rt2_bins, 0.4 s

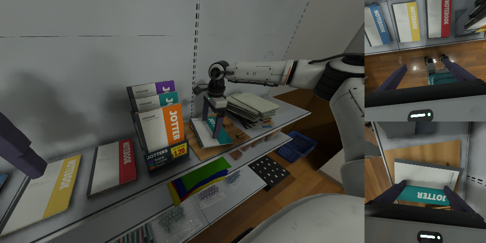R 496 -376 46, 0 0 -100, 96 -28 0, 128. L 334 166 263, 0 0 -100, 0 -100 0, 128. Base. Head -28 36. Camera 147 -41 416, 71 -38 -59, -47 -88 0

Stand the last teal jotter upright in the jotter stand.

0 120 135 121 128 128 116 0 128 128 128 128 128 128 0 128 128 128 128 128
